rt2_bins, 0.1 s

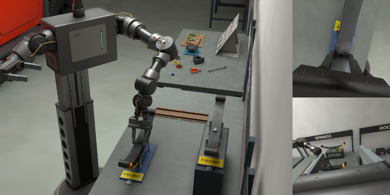R 437 -428 574, 75 66 -7, 66 -75 6, 110. L 565 -2 120, 19 -26 -95, -81 -59 0, 46. Camera 1709 -863 1169, -69 54 -49, 62 78 0

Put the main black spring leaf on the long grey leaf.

0 128 128 128 128 128 128 0 128 128 126 128 128 128 173
